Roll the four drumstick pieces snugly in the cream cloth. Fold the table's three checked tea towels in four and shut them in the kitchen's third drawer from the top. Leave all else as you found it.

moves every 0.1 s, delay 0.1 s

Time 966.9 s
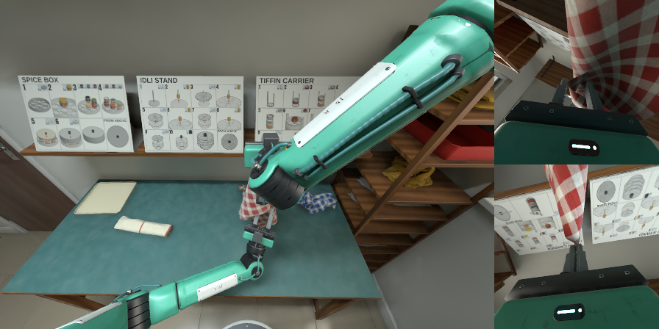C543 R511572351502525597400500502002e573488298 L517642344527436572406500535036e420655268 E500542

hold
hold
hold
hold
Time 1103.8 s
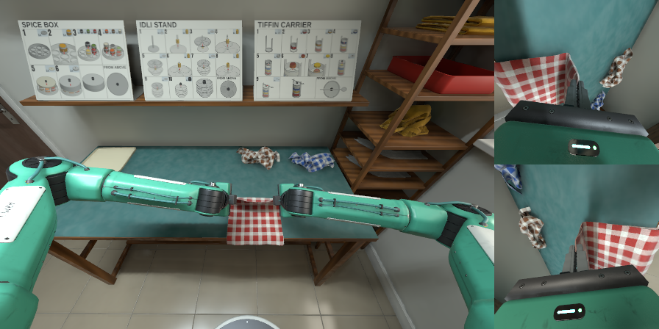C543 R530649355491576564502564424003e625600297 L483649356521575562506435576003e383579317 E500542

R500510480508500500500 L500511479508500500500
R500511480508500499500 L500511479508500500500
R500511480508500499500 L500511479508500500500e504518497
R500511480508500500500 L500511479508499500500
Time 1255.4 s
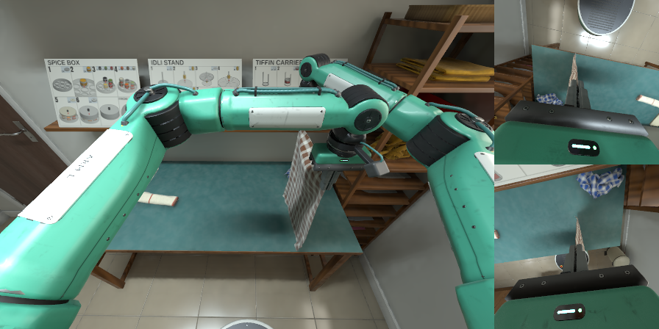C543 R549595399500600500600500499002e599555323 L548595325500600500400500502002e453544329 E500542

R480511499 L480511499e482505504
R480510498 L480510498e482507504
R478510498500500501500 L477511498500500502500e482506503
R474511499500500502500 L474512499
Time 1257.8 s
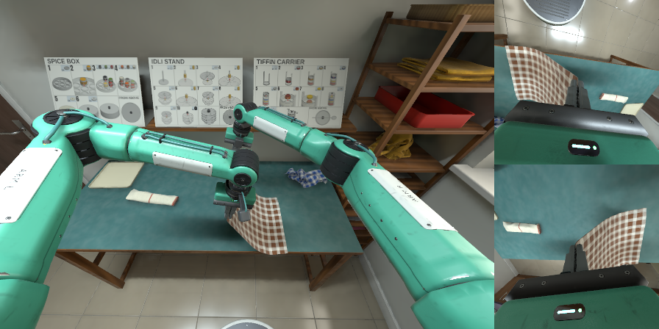C543 R481631400473596500596527498002e558577330 L480630326473596500404473501002e404555328 E500542

R474513499500500505500 L474513499501500505500
R476512499500500505500e475505496 L476512499501500505500e489502496
R486507498 L485507499e495499498
R496501498 L495502498e497500499
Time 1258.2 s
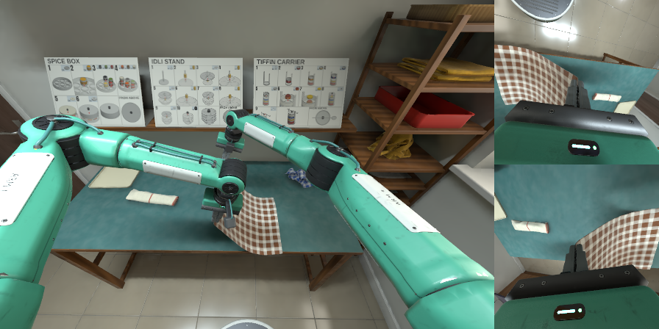C543 R470637400466594500594534498002e550580329 L470636326466594500406466501002e399557326 E500542

L501500498
hold
hold
hold
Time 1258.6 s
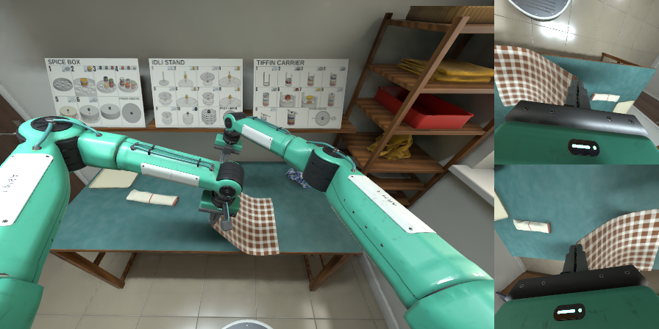C543 R470638400466594500594534498002e550580329 L469637326466594500406466501002e399557326 E500542

hold
hold
hold
hold
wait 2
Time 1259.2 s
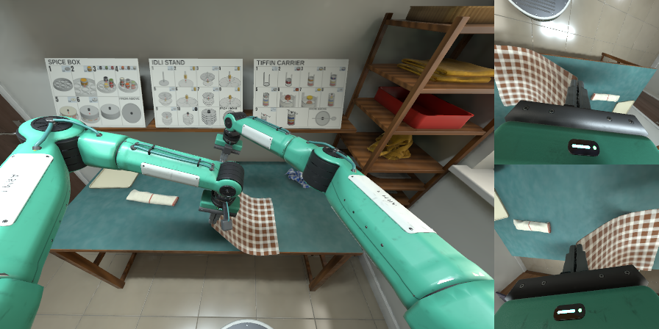C543 R470638400466594500594534498002e550580329 L469637326466594500406466501002e399557326 E500542

R501500498 L501500499
R501504498e495506499 L501504499e501506500
R501511498e495513499 L501511499e501513500
R501518498e495519499 L500519499e501519500
R501522499e495521499 L500523499e501522501
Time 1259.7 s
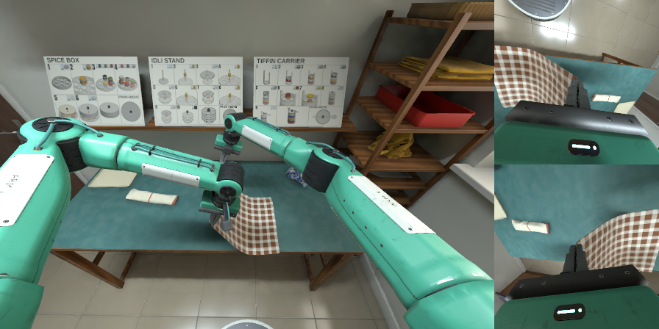C543 R470639400466594500594534498002e550581329 L469638326466594500406466501002e399558326 E500542

R501522499e495522499 L501522499e501523501
R501520498e495522499 L501520499e501523500
R501517498e495519499 L501517499e500520500
R501516498e495517500 L501516498e501518500
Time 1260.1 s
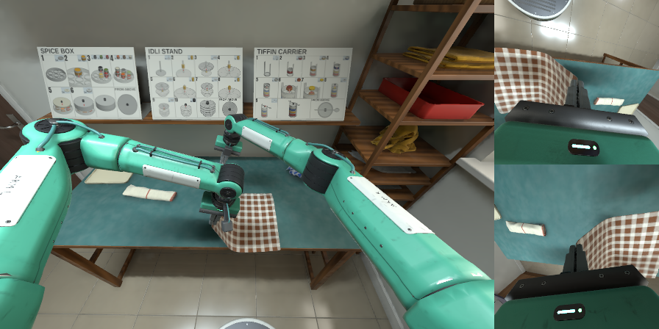C543 R470640400466594500594534498002e549582329 L469639326466594500406466501002e399559326 E500542

R501517499e495519500 L501517498e501519500
R501520499e495522500 L500520499e501522500
R501522499e495524499 L500523499e500525500
R501521498e496523499 L501522499e501524500
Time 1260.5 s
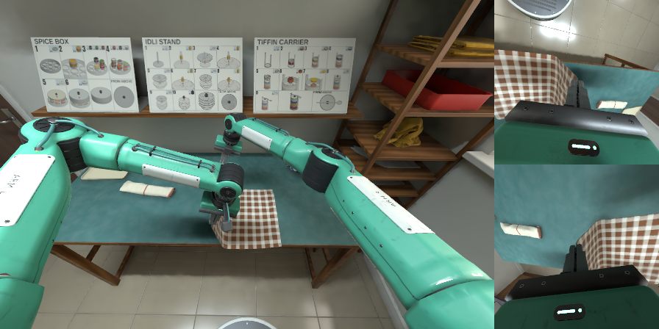C543 R470639400466594500594534498002e549581329 L469638326466594500406466501002e399558326 E500542

R501520498e496521499 L501520499e501522500
R501518498e496520500 L501518499e501520500
R501515498e496519500 L500516499e500519500
R501509498e497515500 L500510499e500514500
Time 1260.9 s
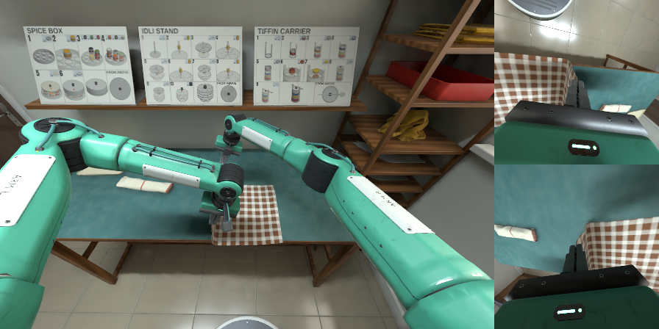C543 R470639400466594500594534498002e550581329 L469638326466594500406466501002e399558326 E500542

R501503499 Le501506500
Re495501500 Le501503500
hold
hold
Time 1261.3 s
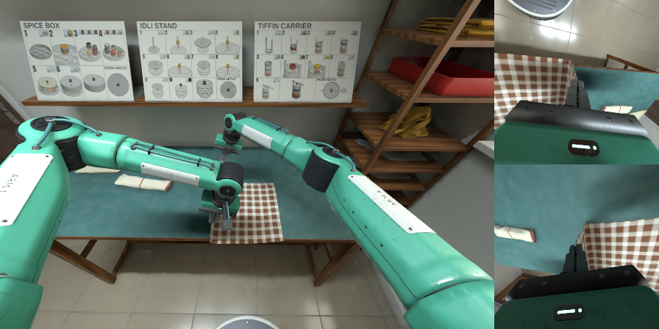C543 R470637400466594500594534498002e550580329 L469636326466594500406466501002e399557326 E500542

hold
L501500499
hold
R504499498 L505500499
R516498498 L516500499
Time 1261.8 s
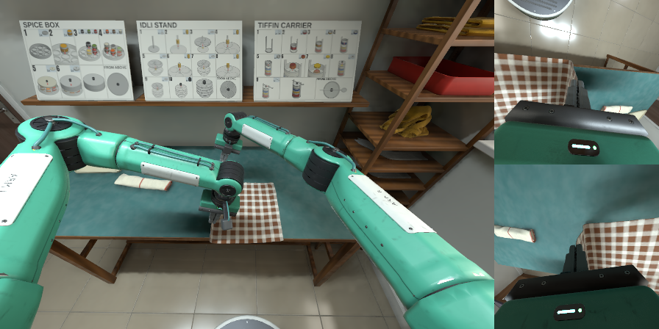C543 R471637400466594500594534498002e550580329 L470637326466594500406466501002e400557326 E500542

R527498498 L527499498500501501500
R534498499501500501500 L533499498
R533499498 L532500499500500501500
R528501498500500502500 L528503499500500501500
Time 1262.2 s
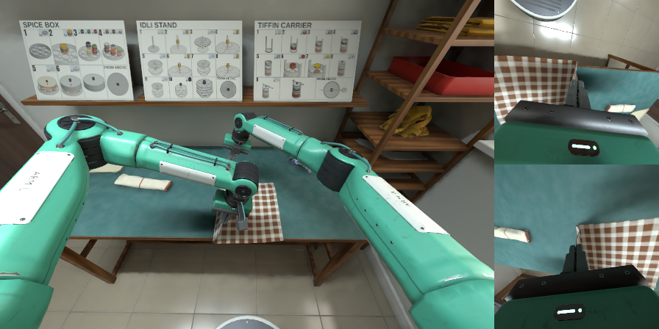C543 R482637400466594501594535499002e563582329 L481637326465594500406465502002e411559330 E500542

R523504498500499503500 L525505499500500502500
R522506499500499503500 L524507499500499503500e531504506
R523506499500500503500 L524507499500499503500
R524506499500500503500 L524506499500500503500
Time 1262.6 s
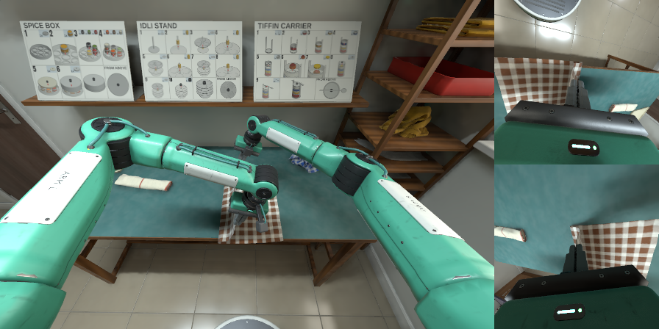C543 R492640400462592501592538499002e573586327 L492641326462592500408462501002e425562332 E500542

R523508499500499504500 L524507499500500503500
R522509499500499504500 L523510500501500503500
R521513499500500503500 L521514500501500504500
R521515499500500503500 L521515499500500504500
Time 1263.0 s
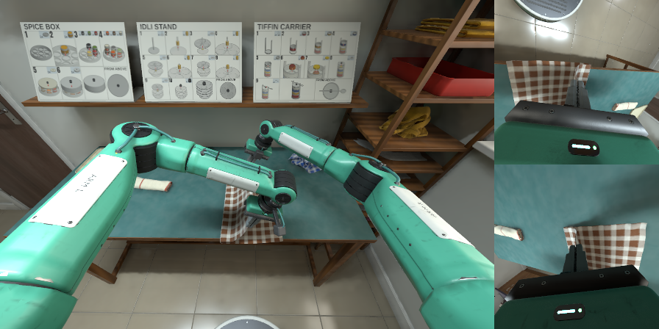C543 R502645400457590501590543500002e581590325 L501645326457590500410457501002e437566333 E500542

R520514499500500504500 L521515499500500503500
R521515499500500504500e513509495 L521515499500500503500
R520514499500499503500 L521515499500499503500e530511496
R521514499500499503500 L521515499500499503500
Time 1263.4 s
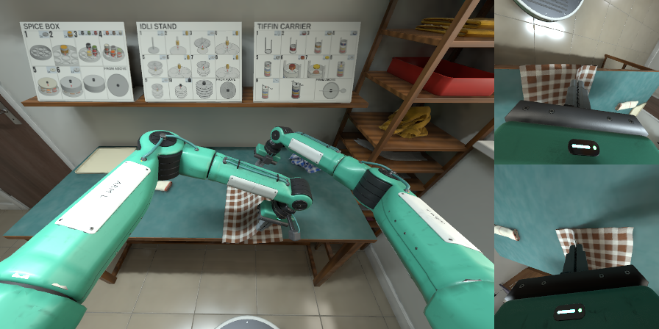C543 R511651400453588500588547500002e588594322 L511651325452588499412452501002e450570331 E500542

R519514499500500504500 L520514500501500503500
R516515499500500504500 L516515500
R513516499500500504500 L513515499501500499500
R512515500500500505500 L511515500500500497500
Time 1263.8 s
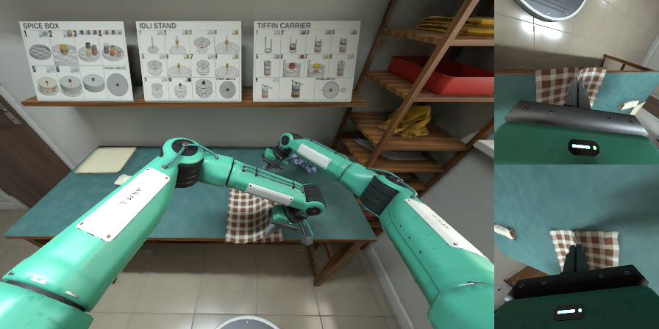C543 R518658400447585500585553500002e591598319 L518658326450587500413450500002e459575329 E500542

R511515499500500505500 L511515499
R511515499500500505500 L511516499500500498500
R511515499500500505500 L512516499501500498500
R511515499500500505500 L512515499501500498500
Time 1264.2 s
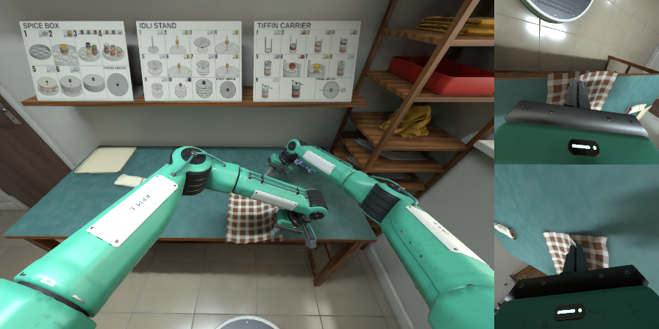C543 R523664400441581500581559500002e593603316 L523665326453588500412453500002e463580327 E500542

R511514499500500504500 L511514499500500498500
R508511499 L508511499
R506508499 L506508500
R505507498 L504507499
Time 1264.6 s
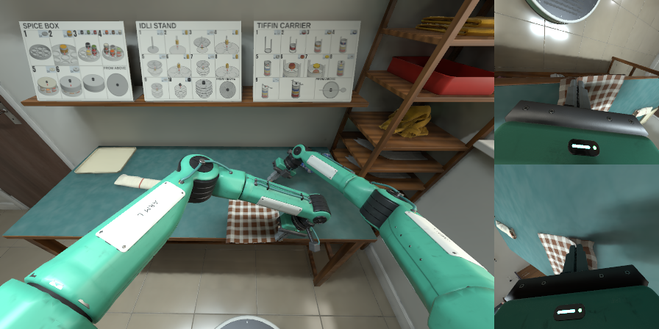C543 R527670400438579500579562500002e593606314 L527670326454589500411454500002e467584325 E500542

R504505498 L504507499
R502502499
hold
R499499499
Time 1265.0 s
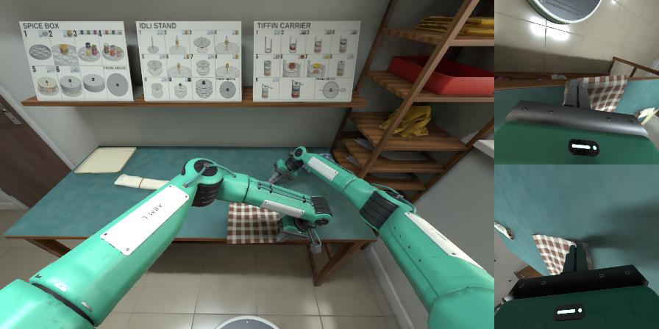C543 R528672400438579500579562500002e593607314 L529672326454589500411454500002e468586324 E500542

hold
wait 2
L498499499
R498498499
hold
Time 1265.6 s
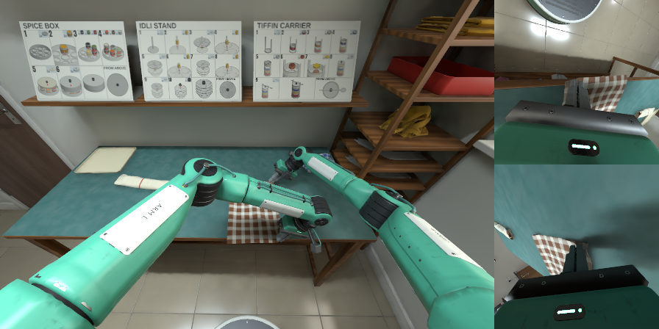C543 R528672400438579500579562500002e593607314 L528672326454589500411454500002e468585324 E500542

hold
hold
R499499499501500500514 L499500499500500500514
hold
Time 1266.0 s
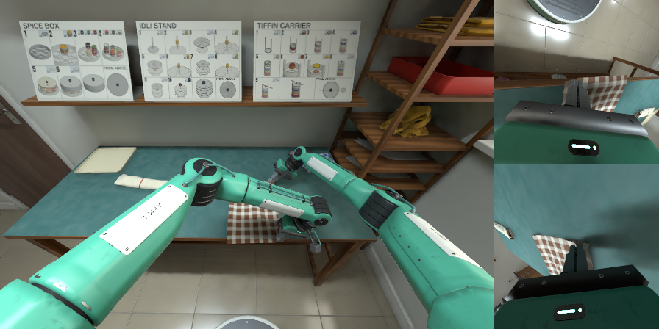C543 R528672400438579500579562501002e593607314 L528672326454589499411454500015e468586324 E500542

hold
hold
hold
hold
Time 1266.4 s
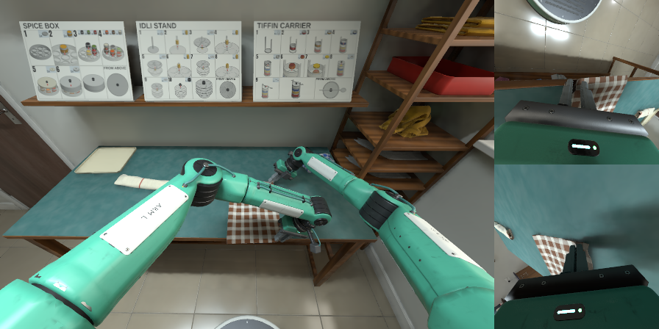C543 R528672400438579500579562501014e593607314 L528672326454589499411454500016e468586324 E500542

hold
hold
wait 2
R507495498500501496503 L504494499500501498503e502493501
R514491497500502492506e510488502 L509489499500501495506e501492503
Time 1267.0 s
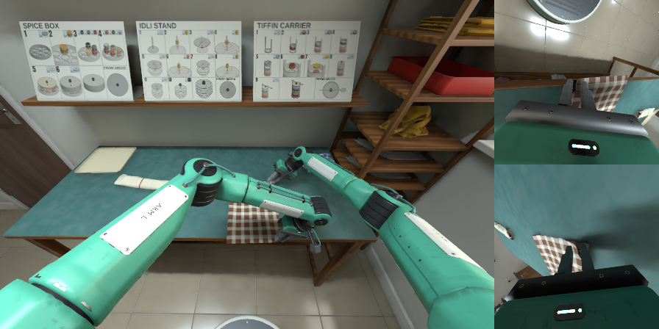C543 R529671400440580500580560500019e594607314 L529671325455589500411455501019e468584324 E500542

R517489498500503490500e512484503 L512487498501501494500
R516488497500503490503 L511487497500502493503
R513482494499505490500 L508483495500504492500
R511475491498507489500 L504478492499506490500
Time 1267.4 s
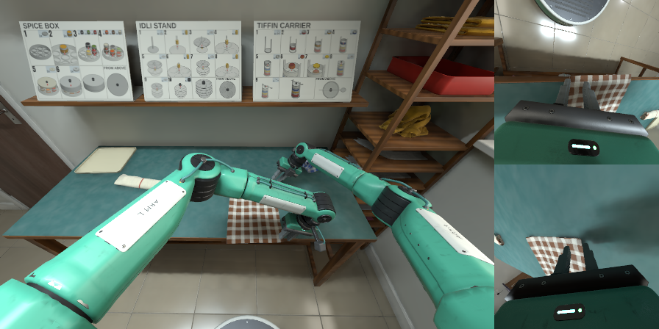C543 R536666399452588503588548495025e601600314 L534665325464593501407464504025e466581326 E500542

R510472489498508488500 L501476489499507489500
R509472488499509488505 L501475488499508489505
R509471489499509488500 L501475489499508489500
R510473490498508489500 L501477489499507490500e480487506
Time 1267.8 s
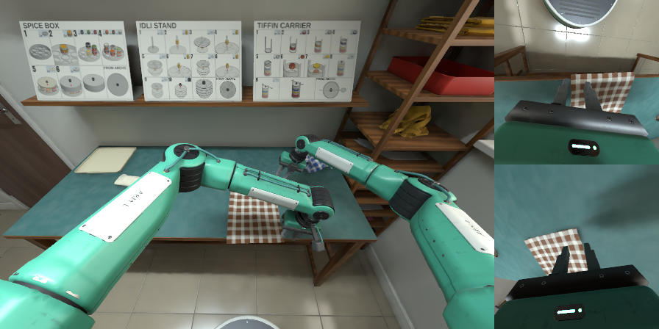C543 R540655395469595506593532483030e608592313 L535655320480598503403480515030e457576330 E500542

R506483493499505493500 L500485493499505493500e487492504
hold
L500500499500500500500
R499498500
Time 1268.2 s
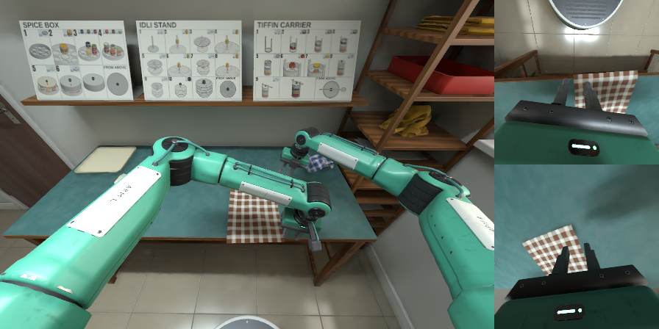C543 R542650393475597507594526478030e610588313 L535651319486599502403486519030e454573331 E500542

L499499499
hold
hold
hold
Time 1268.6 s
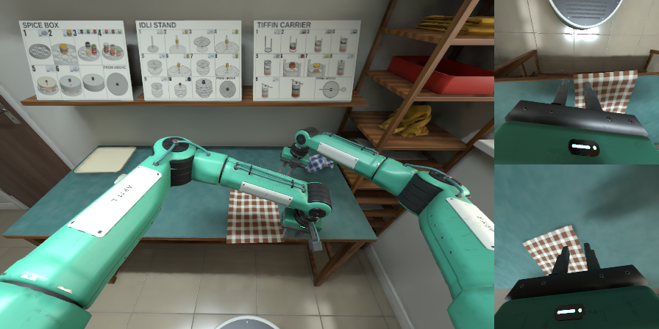C543 R542650393475597507594526479030e610588314 L535651319486599503403486519030e454573331 E500542

R498499499
hold
hold
hold
R499498487502506498503e508496496 L491500498503507500503
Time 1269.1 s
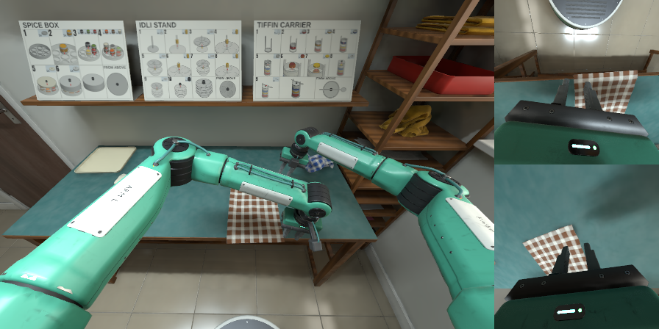C543 R542650393475596507594526479030e610588314 L535651319486599503403486519030e454573331 E500542

R498497476504511496504 L483500497507514500504
R498495470505514496500 L480499496509517500500
R498496469505514496500 L480499495509517499500
R498497470505514496500 L480499496508517499500
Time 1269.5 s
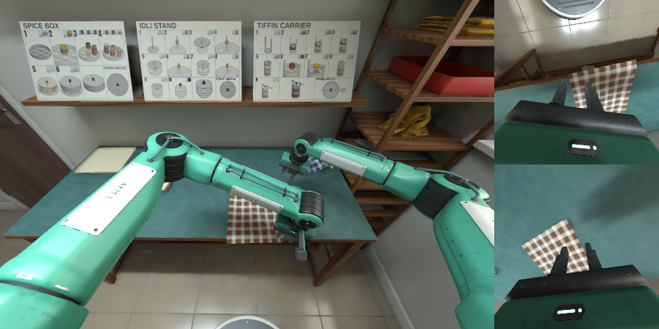C543 R541649383482597517590523463034e618587309 L528652318489598517409483538034e448569332 E500542

R498497471505514496504 L479499496508517500504
R498496471504514496500 L480499497508517500500
R498496471504514495500 L480499496508517500500
R498496471505514495500 L480499496509516500500e488487501
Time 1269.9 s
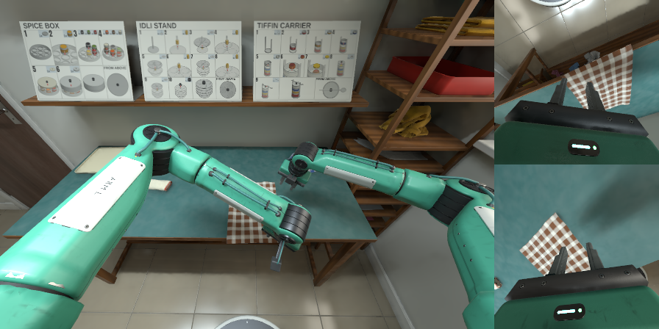C543 R541648371493596526582521447038e622587305 L519652317495595530421478558038e442565333 E500542

R497497471505514496503 L480500496509516501503e489487502
R495500471507513500500 L480502498509515504500e496489500
R493505472510511505500 L480505499510513507500e503491500
R493507472511510507500 L481507499511512509500
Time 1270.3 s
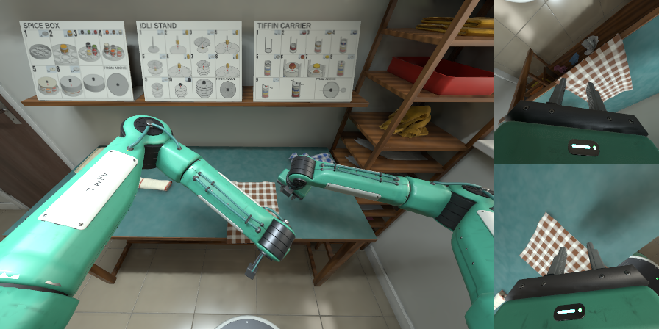C543 R539648359499593538571527435041e625590302 L512653317499590543437466570041e441560333 E500542

R493507473511511507503 L481507498511512509503
R492507473511511507500 L480506499511511509500
R491507473512510507500 L480506499510511509500
R492507473512510506500 L481507499510512509500
